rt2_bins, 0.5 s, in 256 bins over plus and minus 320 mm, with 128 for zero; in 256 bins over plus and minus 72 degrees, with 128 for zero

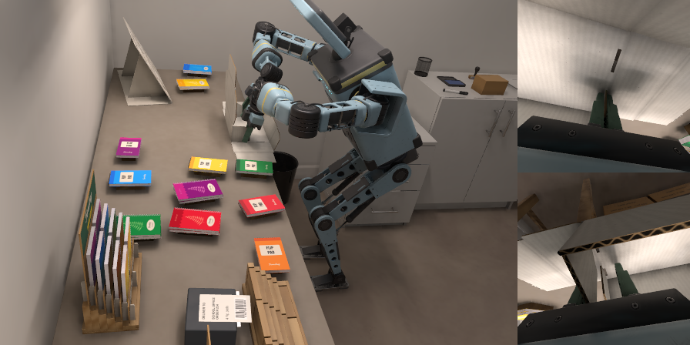R 485 -108 29, 51 1 -86, -2 100 0, 40. L 505 105 17, 28 2 -96, -3 100 1, 3. Base. Camera 807 1685 882, -19 -82 -53, -98 17 10

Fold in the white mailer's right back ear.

0 131 128 125 128 128 128 255 128 128 128 128 128 128 255 128 128 128
